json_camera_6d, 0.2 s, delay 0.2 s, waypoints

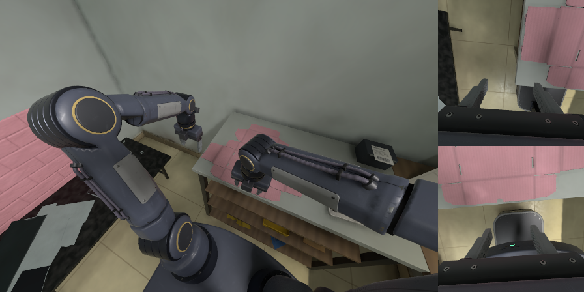R 102 143 516, 6 57 82, 90 32 -29, 67. L -129 -2 684, 0 67 74, 90 32 -29, 80. Base. Camera 619, 0 -67 -75
{"right": {"position": [0.102, 0.143, 0.516], "rotation": [0.431, -0.755, 0.494, 0.900, 0.322, -0.292], "gripper": 0.067}, "left": {"position": [-0.129, -0.002, 0.684], "rotation": [0.433, -0.668, 0.605, 0.901, 0.322, -0.290], "gripper": 0.080}, "base": [0.000, 0.000, 0.000]}

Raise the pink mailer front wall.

{"right": {"position": [0.111, 0.211, 0.574], "rotation": [0.412, -0.855, 0.315, 0.900, 0.327, -0.287], "gripper": 0.000}, "left": {"position": [-0.032, 0.009, 0.702], "rotation": [0.433, -0.671, 0.601, 0.901, 0.323, -0.289], "gripper": 0.080}, "base": [0.000, 0.000, -0.001]}
